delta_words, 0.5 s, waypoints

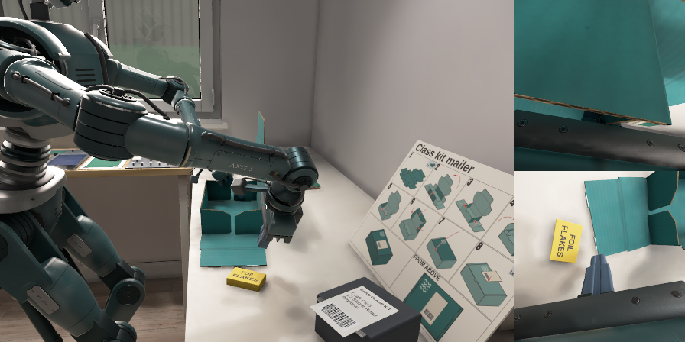R 22 361 701, -24 87 43, -10 -46 88, 0. L -42 414 1122, 61 79 5, -9 1 100, 2. Base. Camera 441, 1 29 96, 100 -2 0

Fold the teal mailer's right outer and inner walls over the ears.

R left 6 down 15 cw 1 open 1 L left 1 down 4 away 1 tipnear 3 close 2
